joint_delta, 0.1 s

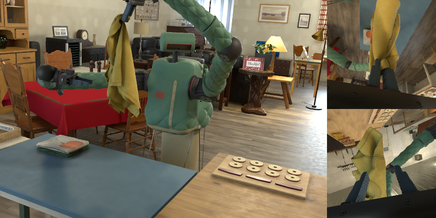R joints 87 51 -72 95 163 -70 -70, 751 -139 425, -35 93 -15, -94 -35 1, 54. L joints 125 27 -79 69 128 -104 -31, 761 66 732, 0 -42 -91, 100 -1 0, 7. Torso joints 593. Base. Camera 2071 892 746, -87 -41 -25, -44 90 6

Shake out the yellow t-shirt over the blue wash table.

R482475524489481483507500 L499501500500500500499499 T501 B500500500
